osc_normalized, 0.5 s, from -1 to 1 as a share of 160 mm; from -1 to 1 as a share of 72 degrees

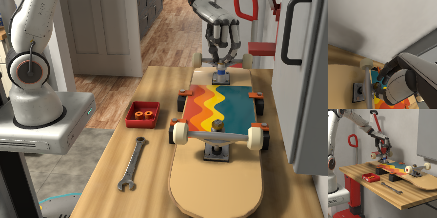R 643 193 143, 3 -25 -97, 83 -53 16, 23, tips 22 44 177, 34 88 178, 9 87 178, -14 57 92, -30 55 83. Base. Camera 648 -902 573, -16 85 -50, 99 16 -4

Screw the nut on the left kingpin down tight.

[-0.001, -0.003, -0.003, 0.008, 0.111, 0.513, 0.70, 0.001, 0.046, -0.012, 0.000, -0.007, 0.000, 0.000, 0.000, 0.000, 0.000, 0.000, 0.000, 0.005, -0.001, 0.009, 0.000, 0.000, 0.000]
